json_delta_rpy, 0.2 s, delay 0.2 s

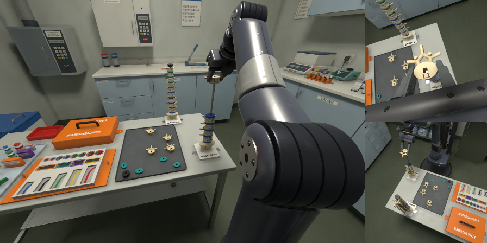R 543 -110 394, 64 0 -77, 0 -100 0, 41. Base. Head -12 32. Camera 28 134 540, 83 -18 -53, -21 -98 0

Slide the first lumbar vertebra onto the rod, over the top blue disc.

{"arm": {"position": {"x": -0.2, "y": 0.1, "z": -20.1}, "grip": 0.28}}
